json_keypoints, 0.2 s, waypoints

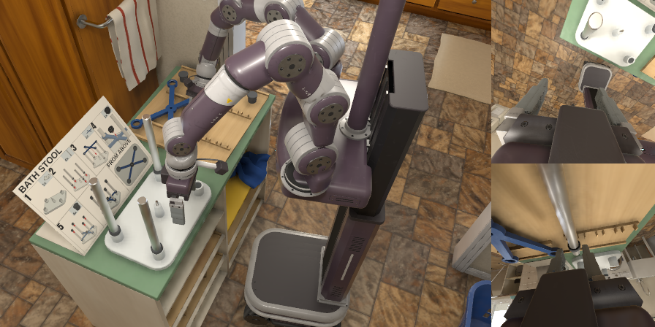R 480 -228 883, 15 53 -83, -96 27 0, 35. L 343 326 1163, 4 5 -100, 1 -100 -5, 94. Base. Camera 100 887 2051, 10 -62 -78, -98 -18 1
{"right": {"points": [462.1, -292.0, 983.0, 507.0, -235.4, 883.2, 453.7, -220.5, 883.1]}, "left": {"points": [338.2, 319.2, 1282.5, 343.8, 268.7, 1159.8, 342.3, 382.5, 1165.8]}, "base": [0.0, 0.0, 0.000]}

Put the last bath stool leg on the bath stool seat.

{"right": {"points": [459.7, -300.9, 978.1, 504.6, -244.3, 878.4, 451.2, -229.4, 878.2]}, "base": [0.1, -0.1, 0.000]}
